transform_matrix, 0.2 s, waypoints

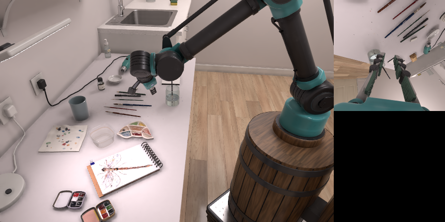R 711 386 136, 48 -44 -76, 86 7 50, 28. Camera -58 871 668, 65 -48 -59, -60 -80 0
matrix: 0.166 0.864 0.476 0.711 0.893 0.073 -0.444 0.386 -0.419 0.498 -0.759 0.136; gripper: 0.028

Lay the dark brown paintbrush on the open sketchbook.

matrix: 0.224 0.872 0.436 0.716 0.929 -0.057 -0.365 0.399 -0.293 0.487 -0.823 0.132; gripper: 0.027
